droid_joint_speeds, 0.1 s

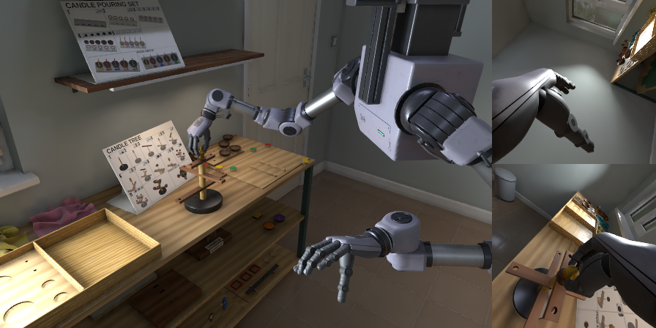R joints 31 35 80 59 -86 -43, 574 -450 250, -1 -1 -100, 75 66 -1, 23, tips 15 28 124, 22 67 125, 5 65 125, -11 40 63, -27 37 56. L joints -51 28 135 -74 -40 68, 315 365 309, 59 53 -61, -77 13 -62, 96, tips 15 12 123, 26 -105 124, 5 -106 125, -16 -106 122, -40 -102 103. Torso joints 561. Base. Camera 533 897 851, -10 -89 -44, -99 10 1

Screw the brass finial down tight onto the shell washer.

[-0.42, -0.21, 0.64, -1.29, 0.37, 2.05, 0.91, 0.000, 0.000, 0.000, 0.000, 0.000, 0.000, 0.000, 0.000, 0.000, 0.000, 0.000, 0.000, -0.001, 0.000, -0.016, 0.00, 0.02, 0.00, 0.00, -0.01, 0.01, 0.00, 0.000, 0.000, 0.000, 0.000, 0.000, 0.000, 0.000, 0.000, 0.000, 0.000, 0.000, 0.000, 0.000, 0.000, 0.000, 0.000, 0.000, 0.000, 0.00]
